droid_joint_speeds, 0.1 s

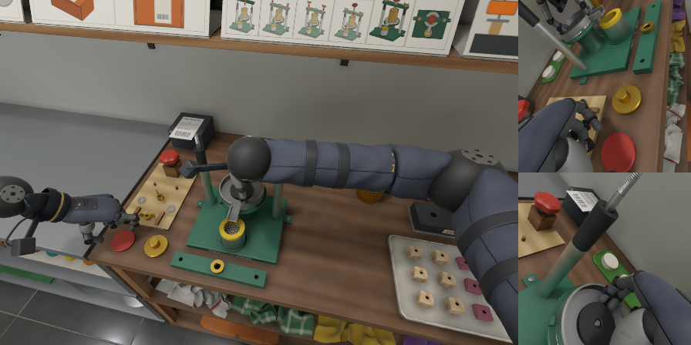R joints 80 8 -90 99 -137 82 -102, 511 95 106, 2 -2 -100, 97 25 2, 59, tips 15 8 124, 24 82 126, 6 81 125, -10 41 59, -22 41 53. L joints 76 93 -101 112 113 -40 -55, 388 381 35, 0 1 -100, -57 82 1, 35, tips 15 -12 112, 15 -82 113, 6 -44 74, -10 -41 66, -21 -40 59. Torso joints 640. Base. Camera 129 9 571, 68 8 -73, 11 -99 0

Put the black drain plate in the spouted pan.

[0.17, -0.08, 0.17, -0.21, 0.22, 0.22, 0.04, 0.37, 0.000, 0.000, 0.000, -0.001, 0.014, 0.000, 0.000, 0.017, 0.001, 0.001, -0.001, 0.011, 0.000, 0.000, 0.000, 0.00, 0.00, 0.00, 0.00, 0.01, 0.00, -0.01, 0.63, 0.000, 0.000, 0.000, 0.000, 0.000, 0.000, 0.000, 0.000, 0.000, 0.000, 0.000, 0.000, 0.000, 0.000, 0.000, 0.000, 0.000, 0.000, 0.00]
